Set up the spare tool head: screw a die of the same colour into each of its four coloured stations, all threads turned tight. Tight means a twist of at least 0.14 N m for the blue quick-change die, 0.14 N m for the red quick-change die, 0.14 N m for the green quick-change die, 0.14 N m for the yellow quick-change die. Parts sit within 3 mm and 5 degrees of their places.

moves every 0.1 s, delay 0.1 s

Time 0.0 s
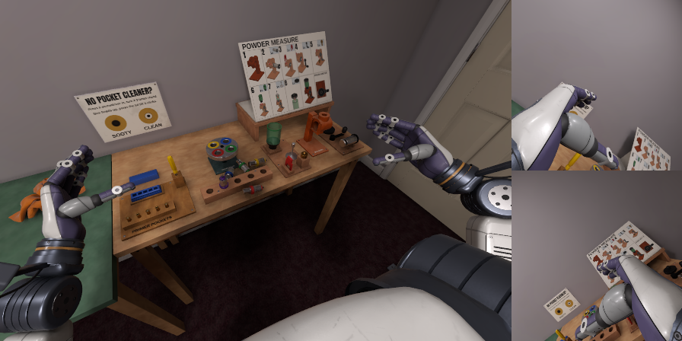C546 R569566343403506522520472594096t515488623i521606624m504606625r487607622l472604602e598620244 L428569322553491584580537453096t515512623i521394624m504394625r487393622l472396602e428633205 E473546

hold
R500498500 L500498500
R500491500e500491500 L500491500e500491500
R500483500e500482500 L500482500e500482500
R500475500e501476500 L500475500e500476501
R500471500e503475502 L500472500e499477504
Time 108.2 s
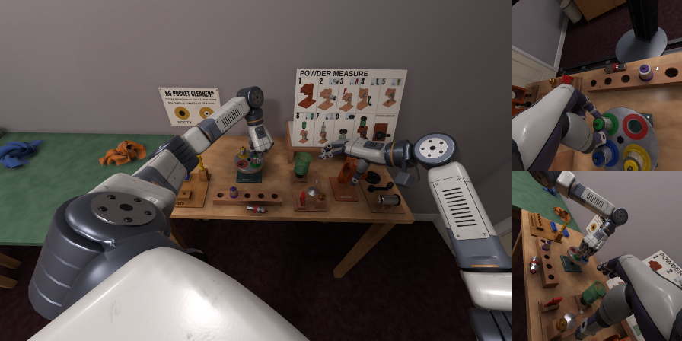C547 R562605356474594522429466562096t515488623i521606624m504606625r487607622l472604602e596593255 L502633397492598519459480589012t515473624i515437625m507455563r490457556l478458551e450587349 E542547

L497500500500552500500e508472512
L497500500500545501500e506478508
L498500500500527501500
L499500500500511500500
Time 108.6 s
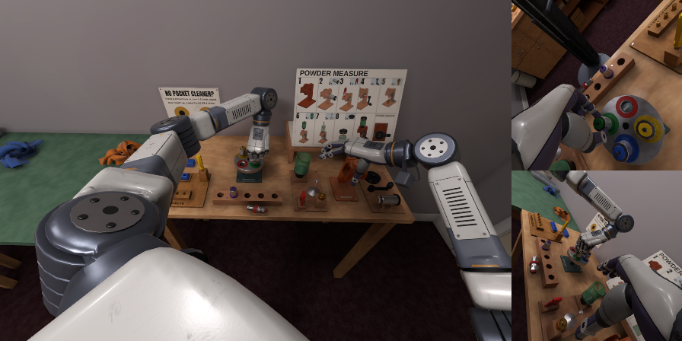C546 R562605356474594522429466562096t515488623i521606624m504606625r487607622l472604602e596593255 L501633397506598519528480594012t516472624i515436625m507455563r490457556l478458551e453576355 E542547

L499500500500502500500
hold
hold
L499500500500499500500t500491498i501508498
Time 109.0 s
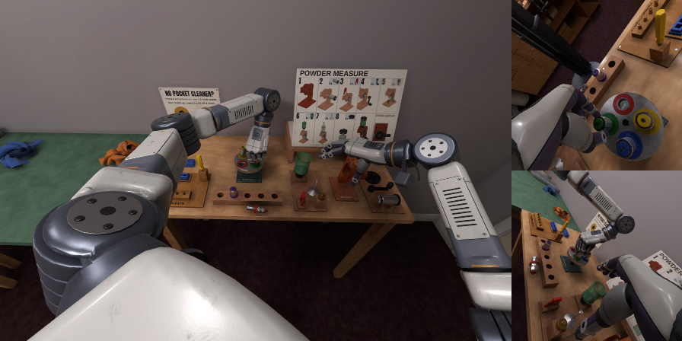C547 R562605356474594522429466562096t515488623i521606624m504606625r487607622l472604602e596593255 L501633397508598518537480591012t516472624i515436625m507455563r490457556l478458551e453575355 E542547

L500499500500496500500t499500500i500501500
L500499500500481500500t500502500i500498500
L501499500501465500500t500503500i500497500
L502499500501451500500e484502497
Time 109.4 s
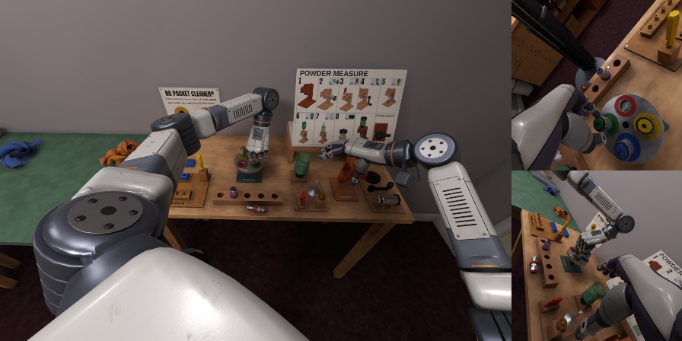C547 R562605356474594522429466562096t515488623i521606624m504606625r487607622l472604602e596593255 L501633397504598519522480596015t515475624i515434626m507455563r490457556l478458551e453575355 E542547

L503499500500445499500t501501500
L502499500500441499500t500499500i500499500m500501503r500501502l500501502
L501499501500441499500t500499500i500499500m500501506r500500504l500501504
L501499501500441500500r500501505l500501503
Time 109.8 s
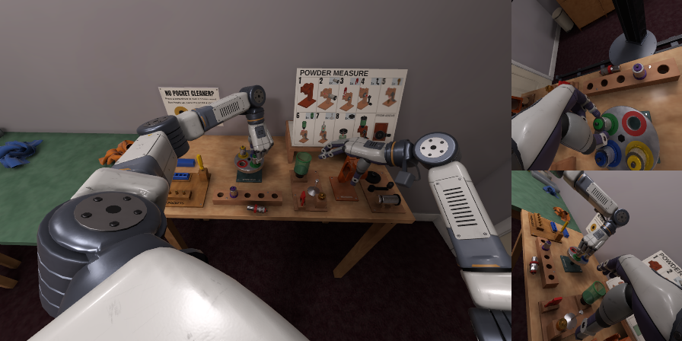C547 R562605356474594522429466562096t515488623i521606624m504606625r487607622l472604602e596592255 L501632397490598518451479585016t515475624i515433626m507456564r490457557l478459552e445576353 E542547

L502500502500441499500m499500506r500503505l501501505e465497489
L502500502500441499500m499500505r500503504
L501500502500440499500m499500505r500502503l501501504
L500500501500441500500m500500502r500500502l500500502
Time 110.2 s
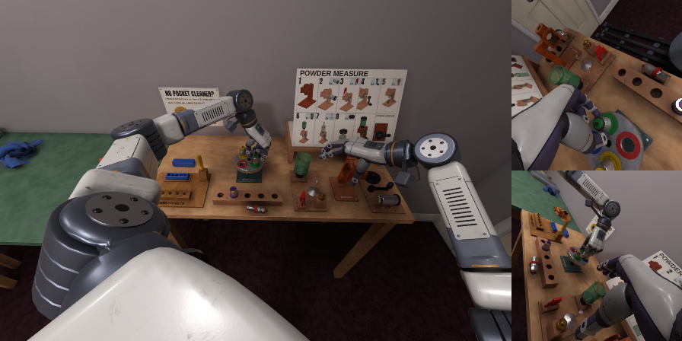C547 R562605356474594522429466562096t515488623i521606624m504606625r487607622l472604602e596593255 L502632398480598505405479523016t515475624i515432626m506457572r490460563l479460558e432576349 E542547

L500499501500443500500m500500502r500500502
L500500501500445499500l500500501
L500500502501445499500r500500502
L499500501500445500500
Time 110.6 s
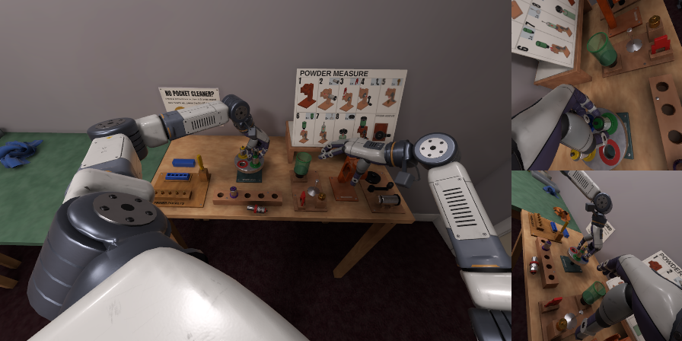C546 R562605356474594522429466562096t515488623i521606624m504606625r487607622l472604602e596593255 L501632398482598489416479450016t515475624i515431626m506457574r490460565l478461559e423573345 E542547

L499500501500444500500
L499501501500443500500
L499501501500441500500
L498500501500441500500
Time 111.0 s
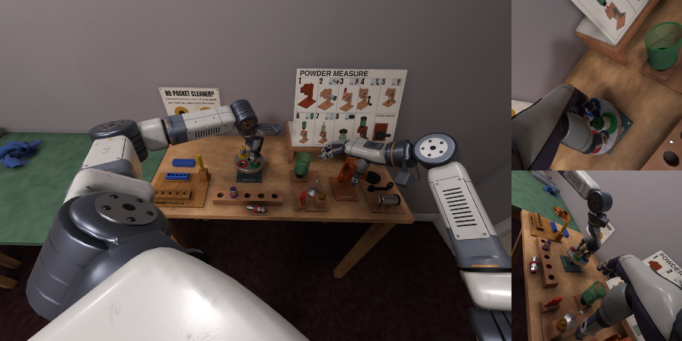C546 R562605356474594522429466562096t515488623i521606624m504606625r487607622l472604602e596593255 L501632398494598480475479405016t515475624i515431626m506457574r490460566l479461560e423574345 E542547

L498500500500441500500
L498500500500440500500
L498500499500440500500e533516507
L499501499500441500500
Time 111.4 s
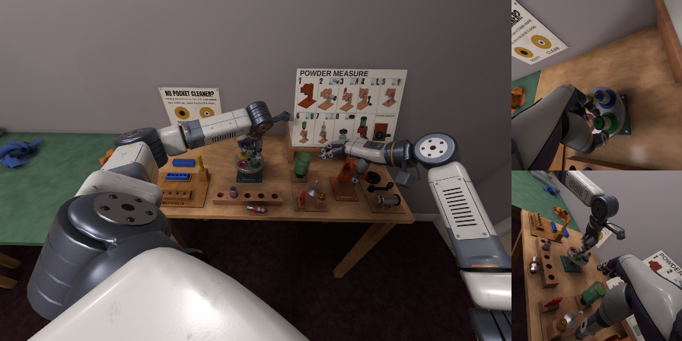C546 R562605356474594522429466562096t515488623i521606624m504606625r487607622l472604602e596593255 L501632398511598483551480416016t515475624i515431626m506457574r490460566l479461560e432581347 E542547

L499502498499440501500e535510507
L500502497499444501500e530498509
L500501498499450501500e525491510
L500500499500466500500
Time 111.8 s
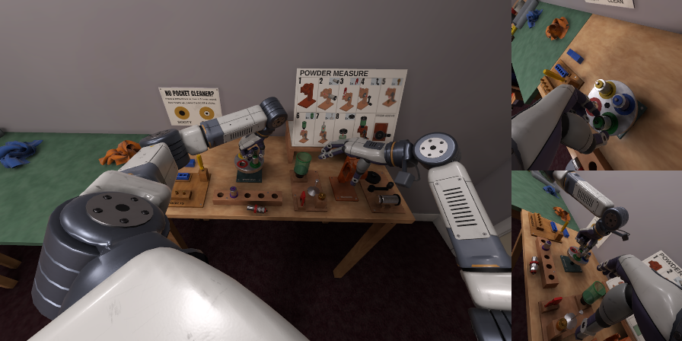C547 R562605356474594522429466562096t515488623i521606624m504606625r487607622l472604602e596593255 L501633397520598495595480477016t515475624i515431626m506457574r490460566l479461560e445584350 E542547

L500500499500483500500
hold
L500500500
hold
Lt500495500i500506500
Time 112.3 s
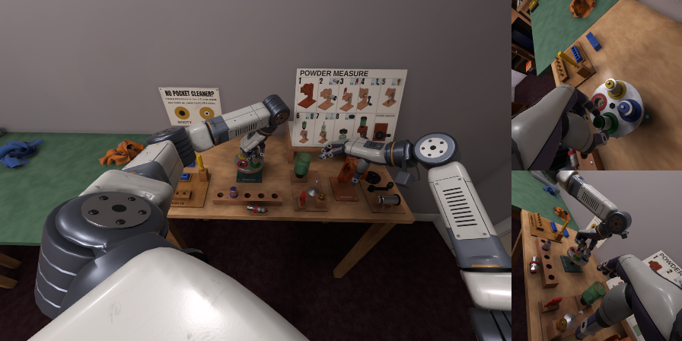C546 R562605356474594522429466562096t515488623i521606624m504606625r487607622l472604602e596593255 L501633397520598500598480499016t515475624i515431626m506457574r490460566l479461560e449583351 E542547

hold
L500500500500501500500t500495500i500503500
L500500500500502500500t500499500i501504499
L500500501500506500500t500492498i501510497m500500499r500499498l500500499
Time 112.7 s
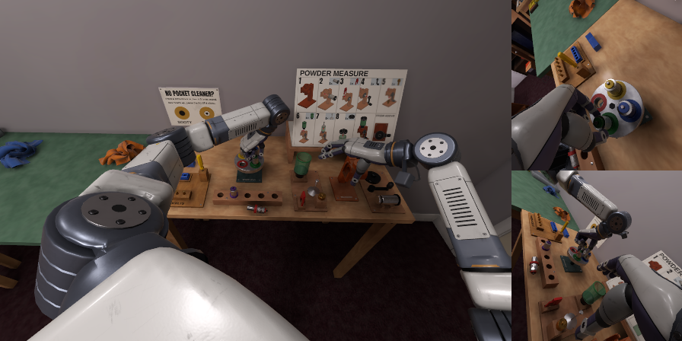C547 R562605356474594522429466562096t515488623i521606624m504606625r487607622l472604602e596593255 L501633397520598500598480498012t515472625i515433626m506457574r490460566l479461560e449583351 E542547

L500500501500520500500t501486496i502517495m500500497r500500497l501500497
L501500502500537500500t501482494i503519494
L501500502500549500500m500500497r500500497e473487498
L501500502500555499500i503519494m500500497r500500497l501500498
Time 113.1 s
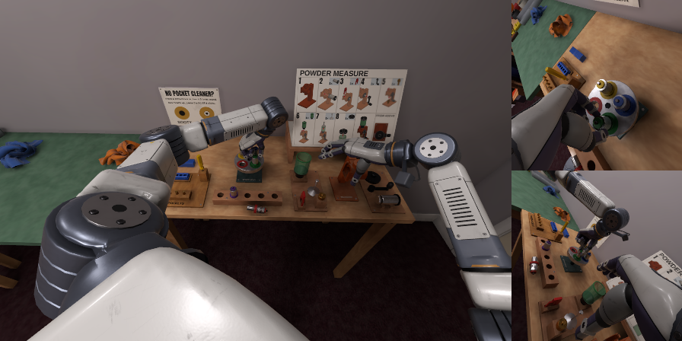C546 R562605356474594522429466562096t515488623i521606624m504606625r487607622l472604602e596593255 L501633398518598493592480465010t516470624i515435626m506457572r490460564l479461557e445581351 E542547

L502500502500559499500m500500497r500500497l500500498
L502500501500559500500m500500497r500500497l500500498
L503500501500559500500m500500497r500500497l500500498
L503500500500559500500e472481493
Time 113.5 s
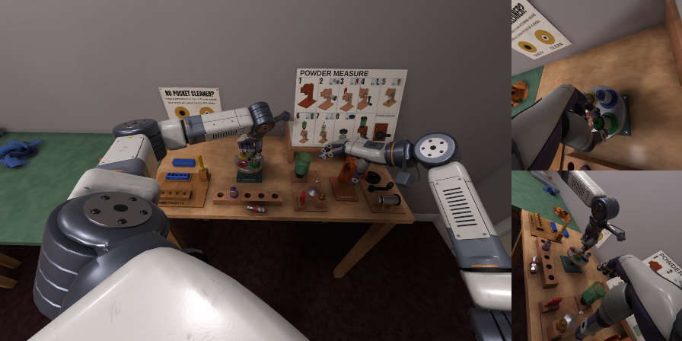C547 R562605356474594522429466562096t515488623i521606624m504606625r487607622l472604602e596593255 L501633398508598482539480410010t515471624i515435626m506457568r490460560l479461555e433576349 E542547

L503500499500559500500m500500497r500499497l500499498
L503500499500559499500
L503500498499557499500
L503500498499555499500m500499498r499499499l500499499
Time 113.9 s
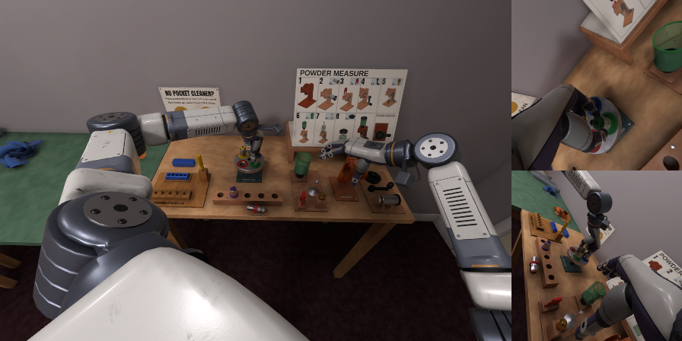C547 R562605356474594522429466562096t515488623i521606624m504606625r487607622l472604602e596593255 L501633398492598482463480409010t515471624i515435626m507457565r490459557l479460552e423569346 E542547

L503500498500553500500
L502500497500552500500
L502500497500553500500m500499499r500498499l500499499
L501500497499553500500
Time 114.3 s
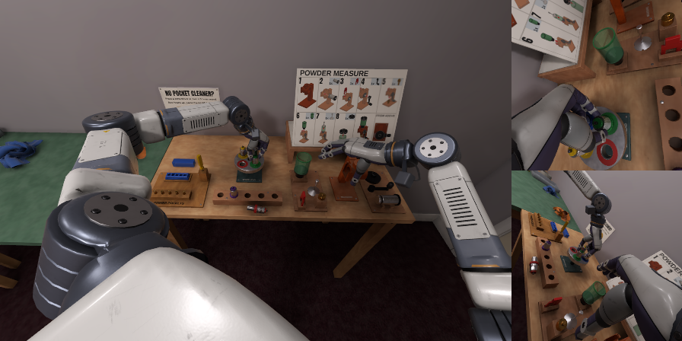C547 R562605356474594522429466562096t515488623i521606624m504606625r487607622l472604602e596593255 L501633398482598492412480457011t515471624i515435626m507456563r490459557l478459552e422569346 E542547

L501500497499555500500
L500500496500557500500
L500500496500559500500
L499500496500560501500e534504512
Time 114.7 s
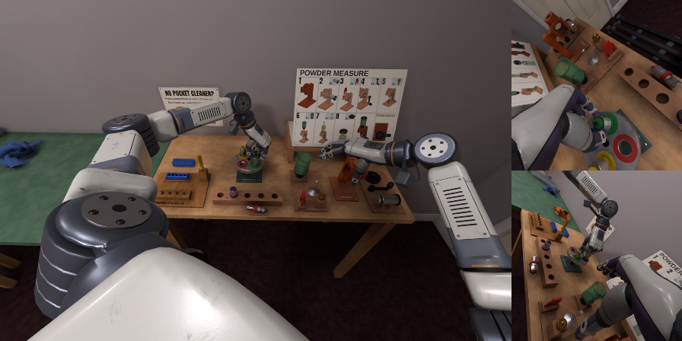C547 R562605356474594522429466562096t515488623i521606624m504606625r487607622l472604602e596592255 L501633397481598507406480529011t515471624i515435625m507455562r490457556l478458551e429572348 E542547

L499500497500560501500
L498500498500559501500
L498500498500559501500
L497500498500559501500
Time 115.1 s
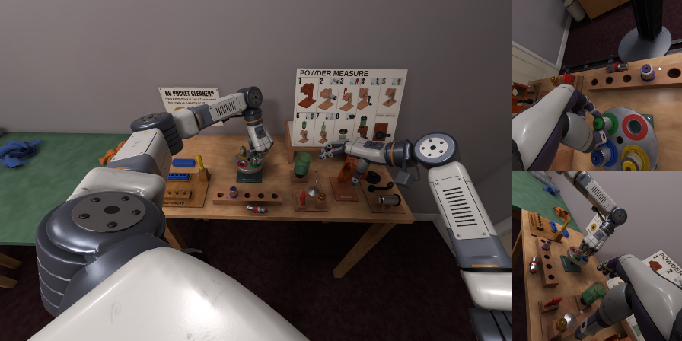C547 R562605356474594522429466562096t515488623i521606624m504606625r487607622l472604602e596593255 L502633397492598518456480588012t515472624i515436625m507455562r490457556l478458551e442574353 E542547

L497500499501557502500
L497499500501552502500t502482495i503516495e516493504
L498499500501539501500
L499499500500520501500
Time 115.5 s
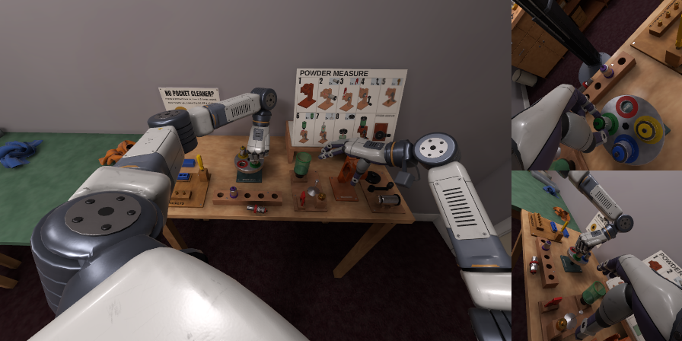C547 R562605356474594522429466562096t515488623i521606624m504606625r487607622l472604602e596593255 L501633397506598519527480594012t516472624i515436625m507455562r490457556l478458551e451573355 E542547

hold
hold
Lt500481495
hold
L499500500
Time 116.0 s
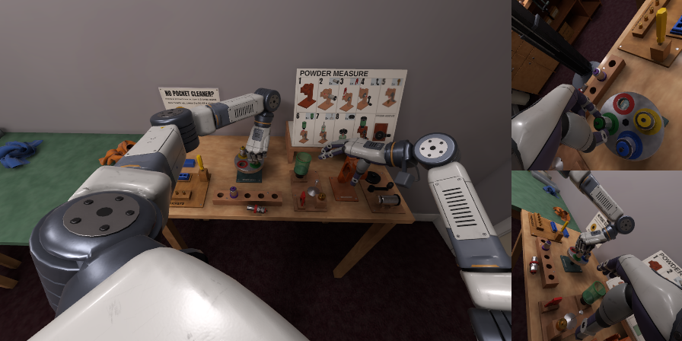C547 R562605356474594522429466562096t515488623i521606624m504606625r487607622l472604602e596593255 L501633397508598518537480591012t517472624i516436625m507455562r490457556l478458551e453572355 E542547

hold
L498500500
hold
hold
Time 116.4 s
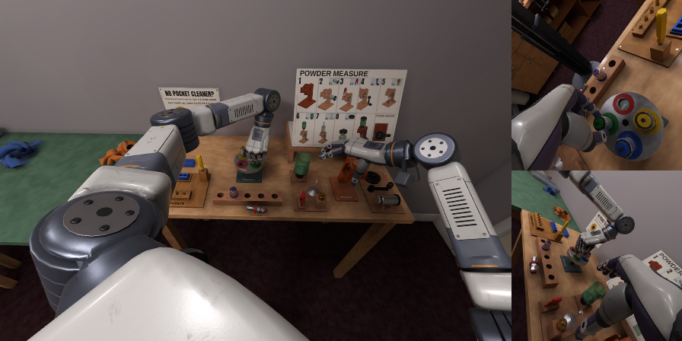C547 R562605356474594522429466562096t515488623i521606624m504606625r487607622l472604602e596593255 L501633397508598518536480591011t516472625i516436626m507455562r490457556l478458551e453572355 E542547

Lt501485496i502514496
L499499500500497500500t500494499i500505499
L500499500500482500500t500501500i500499500
L500498500501465500500t500503500i500497500
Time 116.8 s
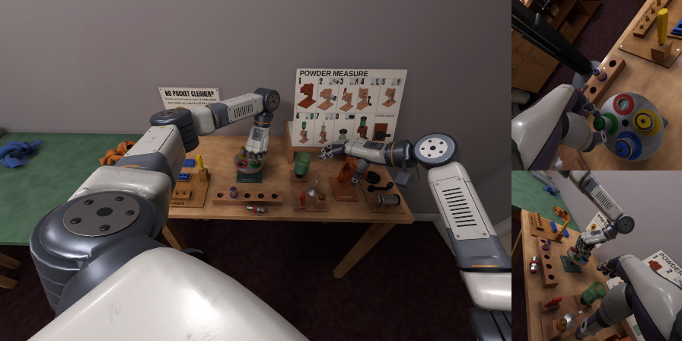C547 R562605356474594522429466562096t515488623i521606624m504606625r487607622l472604602e596593255 L501633397507598518533480592013t515473625i515435626m507455562r490457556l478458551e453572355 E542547

L501498500501451500500t501504500i500496500
L502499500500444499500
L502499500500442499500t500501500m500500501r500500501l500500501e473501495
L502500501500441500500m500501505r500502504l501502503
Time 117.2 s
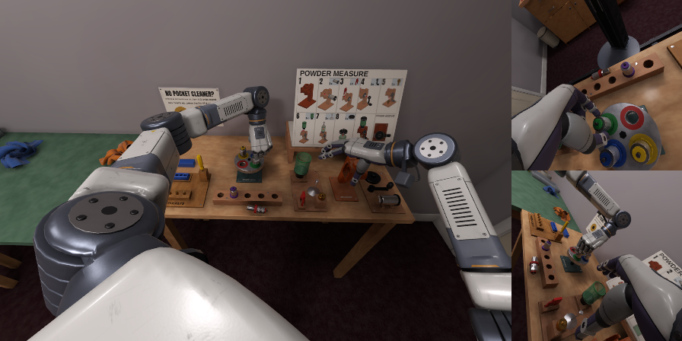C547 R562605356474594522429466562096t515488623i521606624m504606625r487607622l472604602e596593255 L501633397494598519469480593018t515476625i515431626m507455562r490457556l478458551e448574354 E542547

L502500501500441500500t500499500m500502507r500501503l501503504
L502500502500440499500m500502508r500502506l500501503
L501499502500440499500m500500506r500501505l500501502e463491488
L500499502500440499500m500500505r500500504l500500502
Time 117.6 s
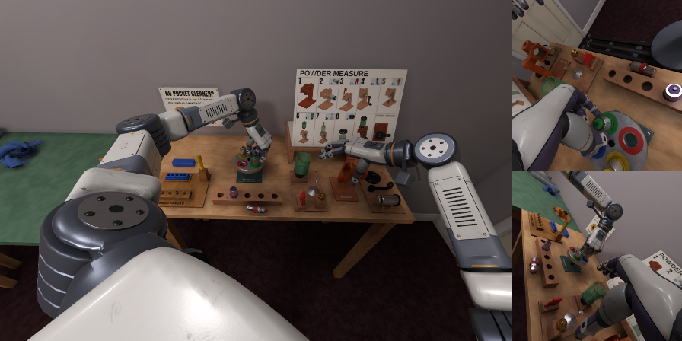C547 R562605356474594522429466562096t515488623i521606624m504606625r487607622l472604602e596593255 L501632398481598508411479541017t515476625i515431626m507457570r490459561l478460555e435574351 E542547

L500500501501443499500m500500502r500500502
L500501501501445499500m500500502r500500502l500500502
L500500501500447499500
L500500501500448500500r500500502l501500502
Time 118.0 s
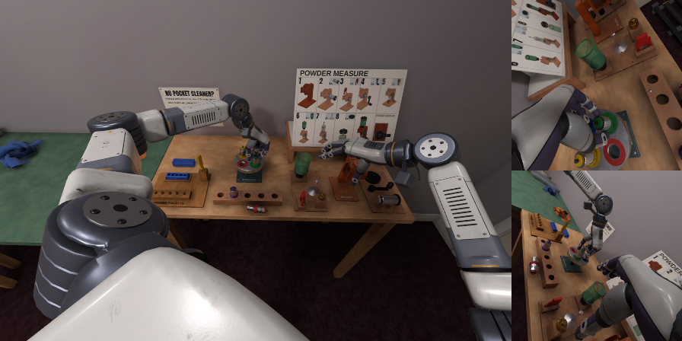C546 R562605356474594522429466562096t515488623i521606624m504606625r487607622l472604602e596593255 L501632398481598494408480467017t515475625i515431626m507457574r490459565l478460557e424569347 E542547

L500500501500447500500
L499500502500446500500
L498500501500443499500l500500501
L498500501500441499500
